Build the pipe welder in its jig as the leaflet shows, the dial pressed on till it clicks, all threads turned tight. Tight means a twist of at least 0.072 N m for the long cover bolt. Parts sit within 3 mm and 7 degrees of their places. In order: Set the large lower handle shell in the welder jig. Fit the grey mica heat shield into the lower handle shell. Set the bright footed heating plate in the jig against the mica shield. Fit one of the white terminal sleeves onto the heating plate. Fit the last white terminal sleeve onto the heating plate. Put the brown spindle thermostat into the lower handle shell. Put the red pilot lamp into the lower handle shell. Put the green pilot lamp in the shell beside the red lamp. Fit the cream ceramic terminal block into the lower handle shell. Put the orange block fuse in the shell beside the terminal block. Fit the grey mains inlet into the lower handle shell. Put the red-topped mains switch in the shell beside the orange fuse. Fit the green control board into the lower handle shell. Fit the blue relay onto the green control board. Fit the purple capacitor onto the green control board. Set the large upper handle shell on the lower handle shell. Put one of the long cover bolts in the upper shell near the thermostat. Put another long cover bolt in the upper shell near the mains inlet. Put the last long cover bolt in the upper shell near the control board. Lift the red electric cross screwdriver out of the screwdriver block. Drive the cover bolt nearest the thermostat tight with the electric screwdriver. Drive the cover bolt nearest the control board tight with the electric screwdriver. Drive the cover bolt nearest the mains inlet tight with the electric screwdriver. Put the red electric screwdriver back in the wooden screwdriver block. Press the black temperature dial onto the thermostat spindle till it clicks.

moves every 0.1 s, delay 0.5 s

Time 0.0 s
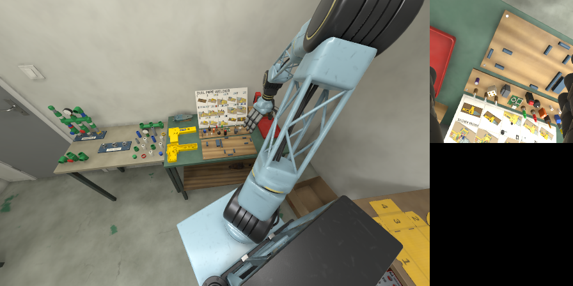C551 R570657420500600499414500449152t500408676i530590678m500590678r470590678e559515331

hold
R499500500
B501500498
R498500499 B501500496
R498500499500499500500 B502500493
R497500498 B502500491
R496500499500499500500 B503500489
R493500499500499500500 B503500488
R492500499500498500500 B504500486
R490500498500497500500 B504500484
R489500498500497500500 B505500482
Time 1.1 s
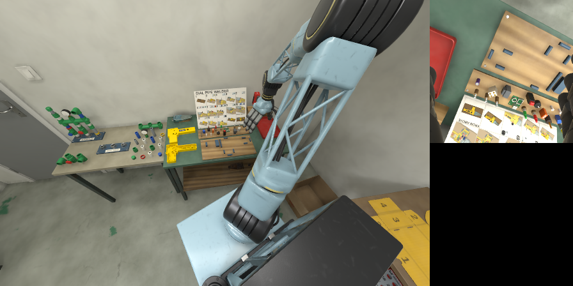C551 R569657420500600500414500449152t500408676i530590678m500590678r470590678e558515331

R487499498500497500500 B505500481
R485499499500497500500 B506500480
R483500498500497500500 B506500479
R483500498500496500500 B507500477
R482500497500496500500 B507500476
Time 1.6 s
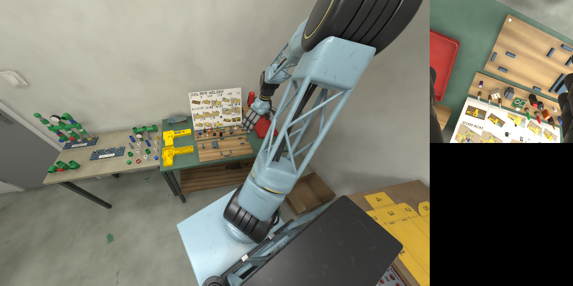C551 R565657419500600499416500446152t500408676i530590678m500590678r470590678e557515330

R481500497500496500500 B507500476
R479500497500495500500 B507500476
R479500496500495501500 B507500475
R479500496500495501500 B507500474
R479500496500495500500 B507500474
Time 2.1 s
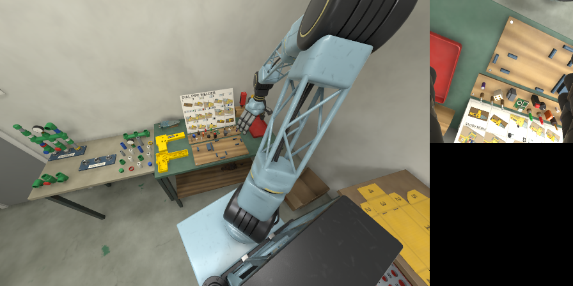C551 R557657418500600500419500441152t500408676i530590678m500590678r470590678e554514329

R478499495500495500500 B507500474
R477500495500495500500 B507500475
R478500495500495500500 B507500475
R478500495500495500500 B507500476
R478500495499496500500 B506500477
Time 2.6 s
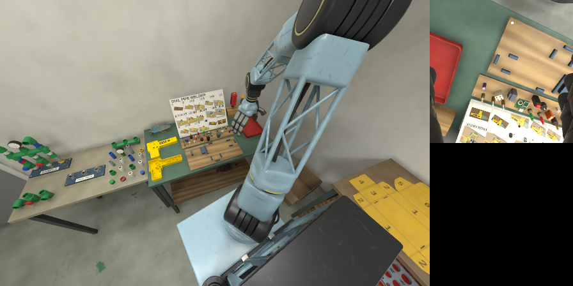C551 R546657416500600500425500434152t500408676i530590678m500590678r470590678e551513328

R479500494499496501500 B506500478
R480500494500495501500 B506500479
R481500494500495500500 B506500480
R481500494500496500500 B505500482
R483499495500496500500 B505500483
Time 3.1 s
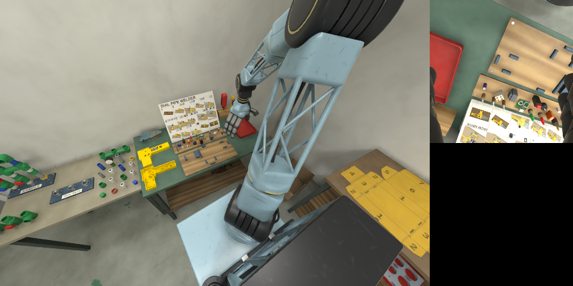C551 R535657414500600500431500428152t500408676i530590678m500590678r470590678e547511327

R485499495500497500500 B504500485
R486500495500497500500 B504500487
R486500495500497500500 B503500489
R487500496500497500500 B503500491
R489500497500497500500 B502500493
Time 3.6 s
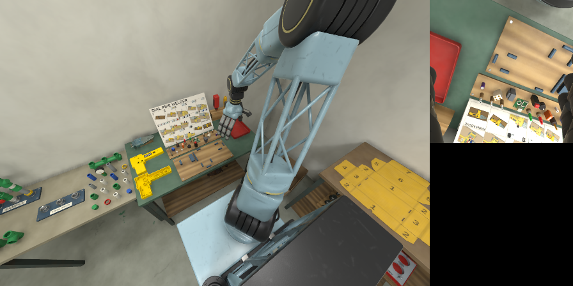C551 R525657411500600499437500423152t500408676i530590678m500590678r470590678e544511327

R492500498 B501500495
R494500498500499501500 B501500497
R495500498500499501500
R495500499
R496500500500499500500
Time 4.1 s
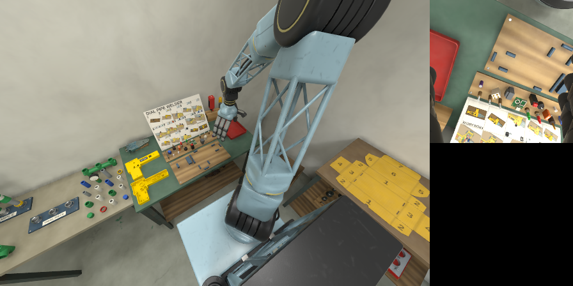C551 R518657408501600500441500419152t500408676i530590678m500590678r470590678e542510326

R497500500
R499500500
hold
hold
R491498496501503501500
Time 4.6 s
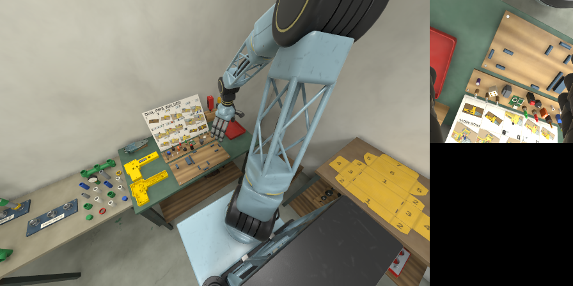C551 R515657408500600500443500418152t500408676i530590678m500590678r470590678e541510326

R480495491502506503500
R466491484503510504500
R458489479504512505500
R453488478505514506500
R452488477506514506500
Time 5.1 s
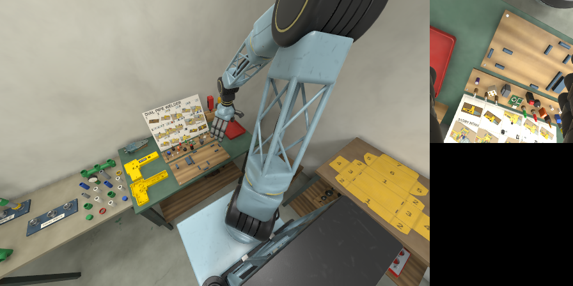C551 R514657407500600500443500418152t500408676i530590678m500590678r470590678e541510326

R453488477506514505500
R455489479505513505500
R464491483504511504500
R476494489503507503500
R488497494502503502500
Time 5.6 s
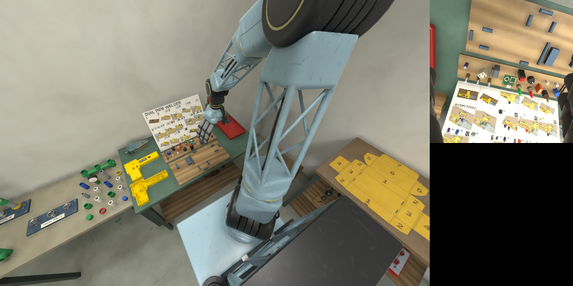C551 R495652399493599508427500431152t500408676i530590678m500590678r470590678e533506316

hold
hold
hold
hold
R498496499499501500500t500501500i500499500m500499500r500499500
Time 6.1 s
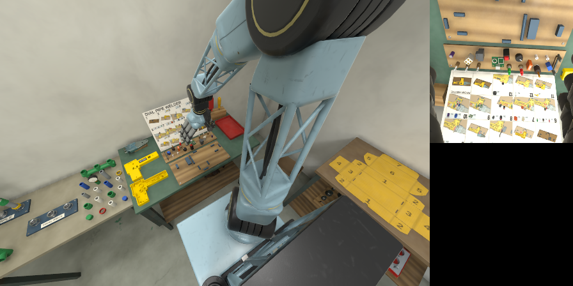C551 R477648390490598518416501446152t500408676i530590678m500590678r470590678e525503303

R495493498499503500500t500505500i500495500m500495500r500495500
R488500494499507500500t500508500i500492500m500492500r500492500
R481511490499511499500t500510500i500490500m500490500r500490500
R475519488498514499500t500510499i500490499m500490499r500490499
R472521486498515499500t500509499i500490499m500490499r500490499
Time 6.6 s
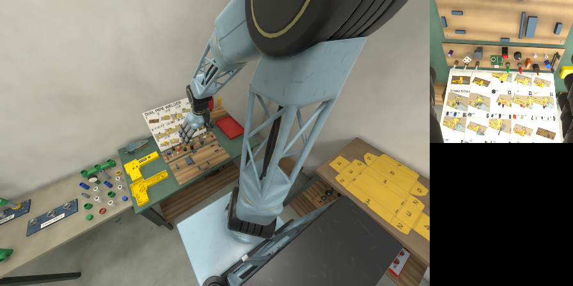C551 R476648390489598518416500446152t500408676i530590678m500590678r470590678e525503302

R472522485498516500500t500507500i500490500m500490500r500490500
R470523484498518500500t500506500i500490500m500490500r500490500
R469524484497519500500t500506500i500489500m500489500r500489500
R467524483497519500500t500507500i500488500m500488500r500488500
R467525482497519500500t500508499i500488500m500488500r500488500
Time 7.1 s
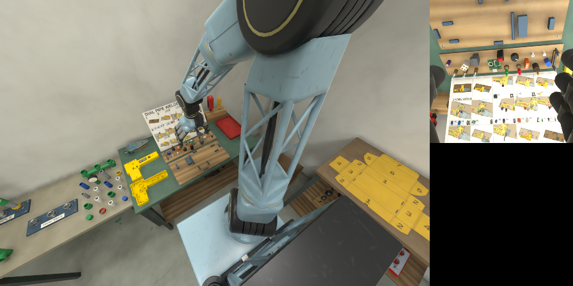C551 R468651386493598517408500462133t500420676i530576678m500576678r470576678e523503306

R466527481497520500500t500509499i500489500m500489500r500489500
R464528481497521501500t500509500i500489500m500489500r500489500
R462529480497522501500t500510500i500489500m500489500r500489500
R461531478497523501500t500510500i500495500m500495500r500495500e461519522
R460532478497524501500t500511500i500495500m500495500r500495500
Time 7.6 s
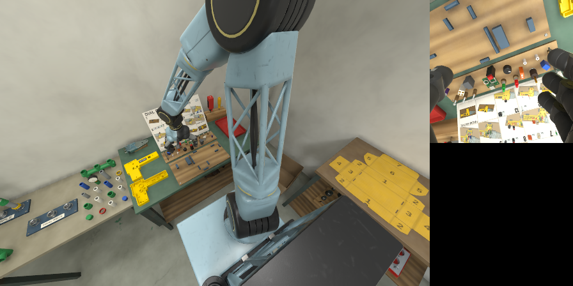C551 R452663378499599514400500493107t500430676i530560678m500560678r470560678e514508319

R460532479497524502500t500510500i500496500m500496500r500496500
R460531478497524503500t500511500i500497500m500497500r500497500
R460531478497524503500t500504500i500497500m500497500r500497500
R460531479497524503500t500515498i500491499m500491499r500491499
R461531479498523503500t500502500i500499500m500499500r500499500
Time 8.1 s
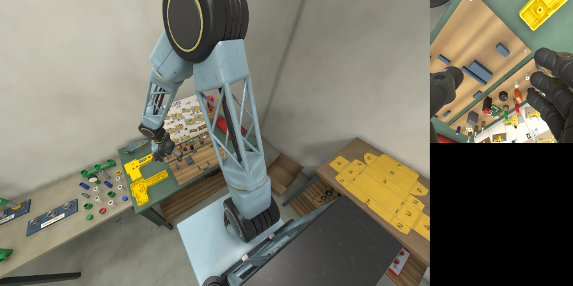C551 R433679367504600508405501532080t500443676i530546678m500546678r470546678e496516332

R463529479498522503500t500504500i500499500m500499500r500499500
R471523483499518502500t500497500i500504500m500504500r500504500
R480516489499512502500t500498500i500503500m500503500r500503500
R490507494500506502500
R497502498
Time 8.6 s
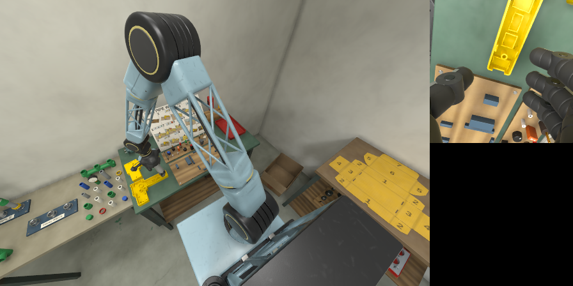C551 R412695356503600501428501569059t500457675i530539678m500539678r470539678e473528337

hold
hold
R501505502t500502500i500499500m500499500r500499500
R501511503
R501516502t500510499i500495500m500495500r500495500
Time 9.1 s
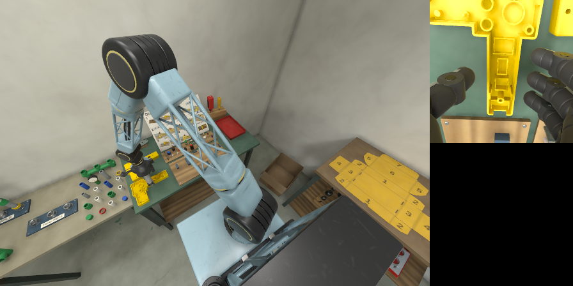C551 R401704350500600500446501584063t500456676i530542678m500542678r470542678e459536335

R500517501t500502500i500498500m500498500r500498500
R500517500t500507499i500496500m500496500r500496500
R500515500t500498500i500500501m500500501r500500501
R500509500i500501500m500501500r500501500
Rt500496501i500501500m500501500r500501500
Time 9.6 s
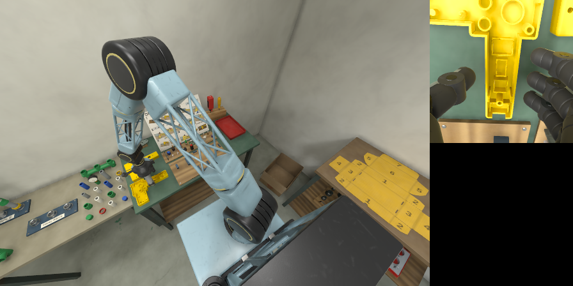C551 R401707351500600500446500584062t500457676i530542678m500542678r470542678e458537336

hold
Rt500501501i500498500m500498500r500498500
Rt500505500i500495500m500495500r500495500
hold
Rt500505500i500495500m500495500r500495500
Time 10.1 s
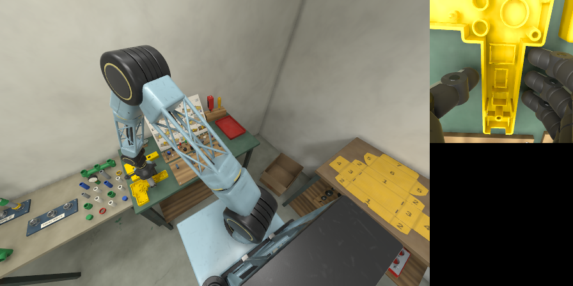C551 R401714351500600500446500584056t500460675i530539678m500539678r470539678e453542338

Rt500505500i500495500m500495500r500495500
Rt500505500i500495500m500495500r500495500
Rt500505500i500495500m500495500r500495500
Rt500501500i500499500m500499500r500499500
Rt500510498i500496499m500496499r500496499
Rt500519494i500491497m500491497r500491497
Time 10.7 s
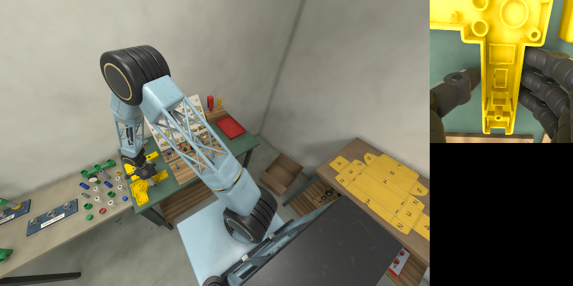C551 R401714351500600500446500584047t500464676i530534678m500534678r470534678e453542337

Rt500525491i500488496m500488496r500487496
Ri500488497m500488497
Rt500524492i500487497m500487497r500487497
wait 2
R501488500
R501476500
R504469502
R510471506
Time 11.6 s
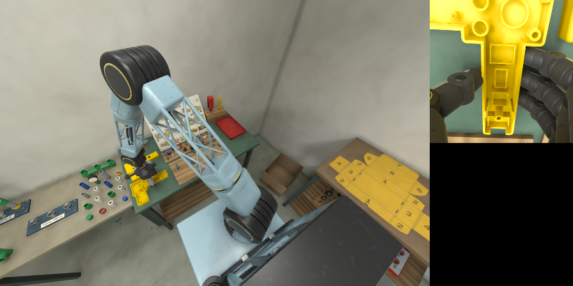C551 R401714351500600500446500584040t500467675i530531678m500531678r470531678e453542337

R521481515e526486508
R533491522
R542498528
R546501531
R548501532
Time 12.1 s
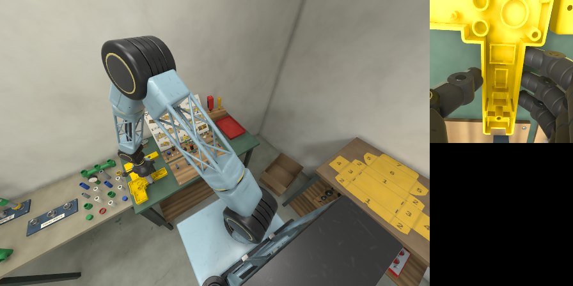C551 R402705351500600500446500584040t500467675i530531678m500531678r470531678e458537336

R549501533
R550501533
R549501533
R549501532
R548501532
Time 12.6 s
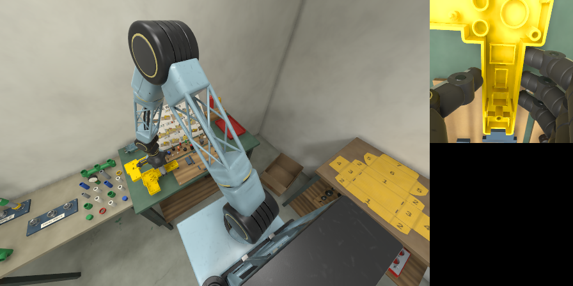C551 R421701364500600500446500584040t500467675i530531678m500531678r470531678e472531341

R549501532e534500517
R549501533e536500517
R549501532501500500500e536501515
R549500532
R549501532
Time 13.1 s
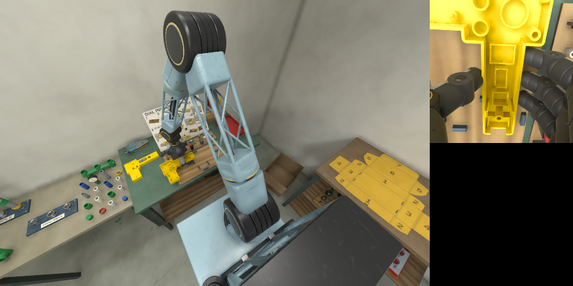C551 R446702380500600500446500584040t500467675i530531678m500531678r470531678e488529350

R547501531
R539501526
R529501520
R517506512
R509510505
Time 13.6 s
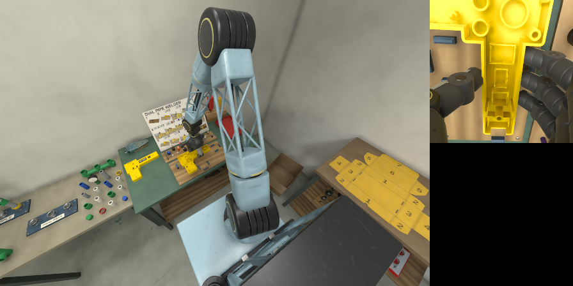C551 R471702397499600500446499584040t500467675i530531678m500531678r470531678e506530359

R503508502
hold
hold
hold
R499501500501500500500
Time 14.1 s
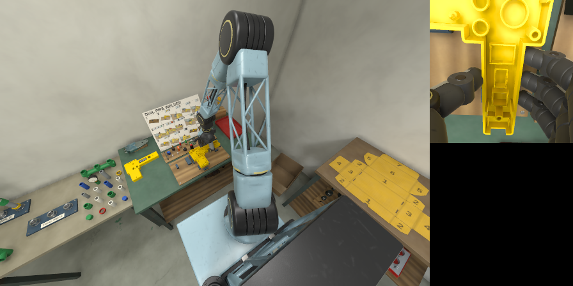C551 R487705407499600500446499584040t500467675i530531678m500531678r470531678e519532364

R498503500
R498505500
R499506500500500501500
R500506500
R501505500
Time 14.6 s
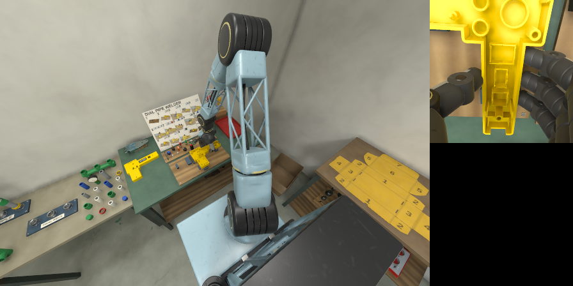C551 R487706407499600501446499584040t500467675i530531678m500531678r470531678e518533365

R500507500
R500508500
R500506500
hold
hold
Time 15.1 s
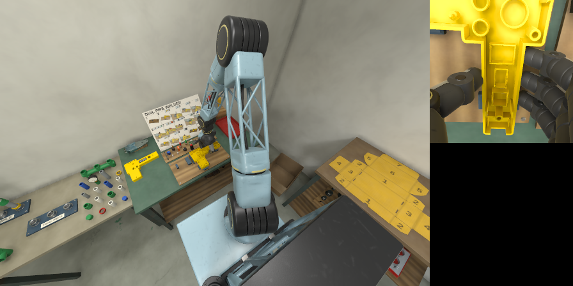C551 R487709407499600501446498584040t500467675i530531678m500531678r470531678e517535367

hold
Rt500512497i500493499m500493499r500493499
Rt500501500i500499500m500499500r500499500
Rt500499500i500501500m500501500r500501500
hold
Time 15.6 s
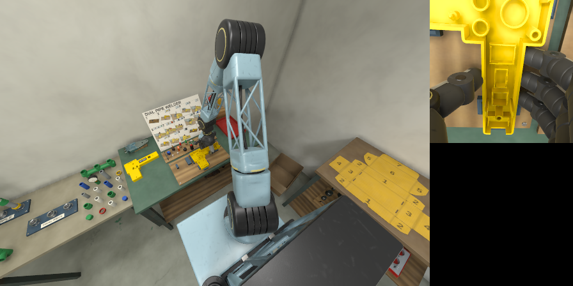C551 R487711408499600501446498584040t500468675i530531678m500531678r470531678e516537369

Rt500499500i500501500m500501500r500501500
Ri500501500m500501500r500501500
Rt500496500i500504500m500504500r500504500
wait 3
R500500500
hold
hold
R500491500
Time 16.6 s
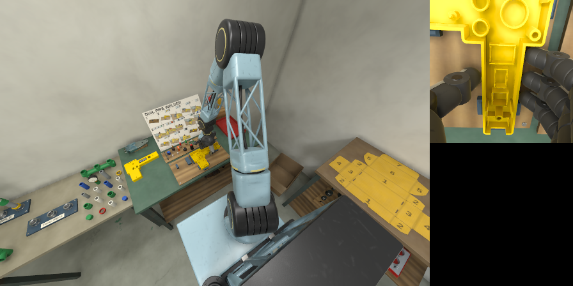C551 R487711408498600501446498584051t500462676i530536678m500536678r470536678e516537369

R500482500
R500477500
R500481499
R500489500
R500496500
hold
R500500500
hold
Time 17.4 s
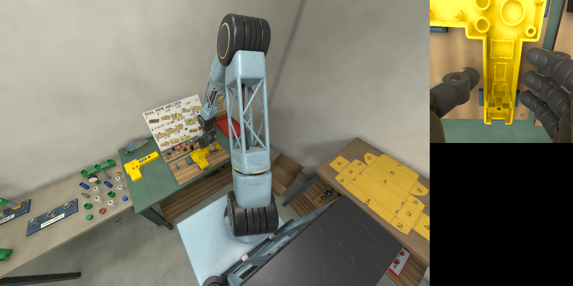C551 R487706408499600502446498584052t500461676i530537678m500537678r470537678e518533365

Rt500492503i500513502m500508502r500513502
Rt500474506i500536502m500525504r500536502
Rt500458503i500560495m500541502r500560495
Rt500454498i500569481m500543498r500569481
Rt500468495i500545483m500531495r500545483
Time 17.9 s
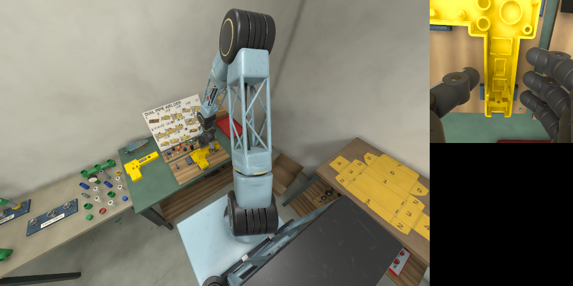C551 R487703408499600501446498584052t500461676i530537678m500537678r470537678e519531363

Rt500482495r500521488
Ri500511491r500511491
Ri500510492r500510492
R500498500t500498499i500508493
R499491500
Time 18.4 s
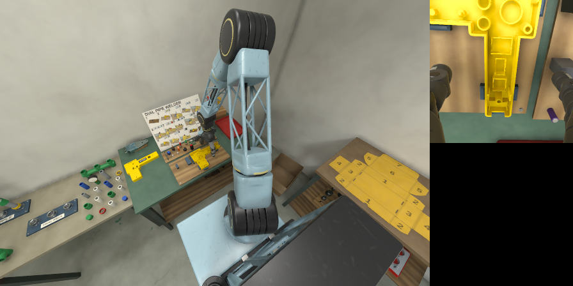C551 R487703408498600501446498584139t500419680i530606671m500581681r470606671e519531363

R497484499500498500500t500501499m500498500
R489484497500493500500t500505499m500494500
R479488494500487500500t500508499m500491500
R466493492500478500500t500510500m500490500
R456496490500471500500t500510500m500490500e491503504
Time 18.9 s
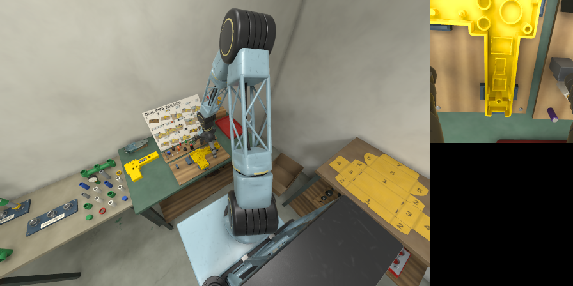C551 R487702408499600501446498584152t500408676i530624658m500591678r470624658e520531363

R450497488500468500500t500509500m500490500e489506507
R448497488500467500500t500508500m500490500e488507508
R447497486500466500500t500506500m500489500e487509509
R447497487500466501500t500506500m500489500
R448497488500467501500t500507500m500489500
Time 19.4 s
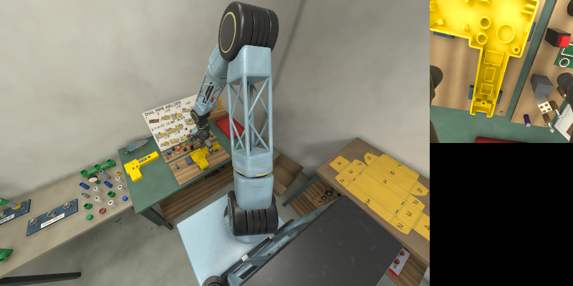C551 R476696405498600501428498569139t500417676i530625657m500579678r470625657e519528359

R448497487500467501500t500508500m500489500
R448497487500467501500t500508500m500488500
R448498487500467501500t500509500m500488500
R453499489500470501500t500509500m500488500
R459501490500474501500t500509500m500489500
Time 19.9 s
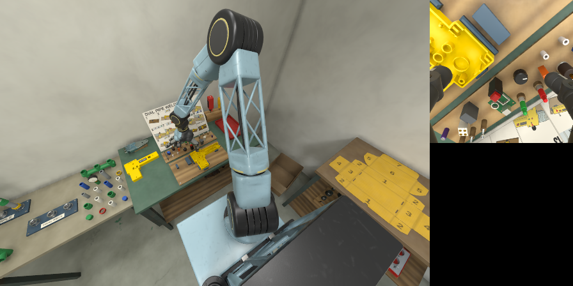C551 R450694399498600500401498515112t500428676i530625657m500563678r470625657e512532363

R472509493500482501500t500509500m500489500e488518513
R483517495500489501500t500509500m500488500e489518513
R493522498500495500500t500509500m500488500e490516511
R498520499t500510500m500488500
R501513500t500511500m500488500
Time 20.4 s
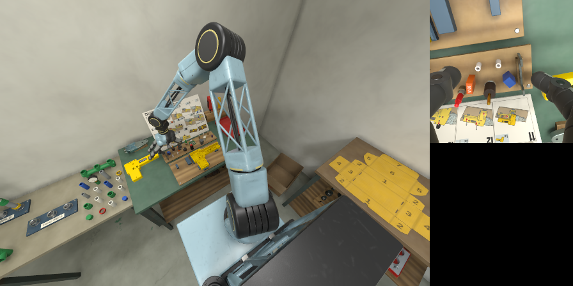C551 R424694392498600498409497459083t500439676i530625657m500546678r470625657e504540370

Rt500511500m500495500
R500500500t500512500m500494500
Rt500512499m500496500
Rt500513499
Rt500513500
